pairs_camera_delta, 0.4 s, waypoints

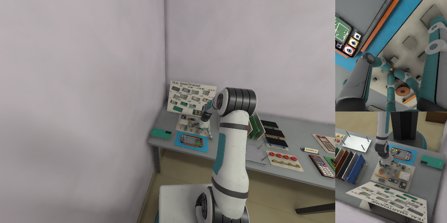R 275 167 957, -4 73 69, 48 -59 65, 13, tips 0 -15 133, 110 -36 131, 9 12 133, -9 11 133, -109 -35 133. Base. Camera 780, 0 -73 -69

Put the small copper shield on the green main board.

position x=+0 y=-10 z=-10 grip=-13 thumb thumb_x=+0 thumb_y=+2 thumb_z=-1 index index_x=-7 index_y=+2 index_z=+6 middle middle_x=-1 middle_y=-1 middle_z=-1 ring ring_x=+1 ring_y=-1 ring_z=-1 little little_x=+1 little_y=+1 little_z=+1
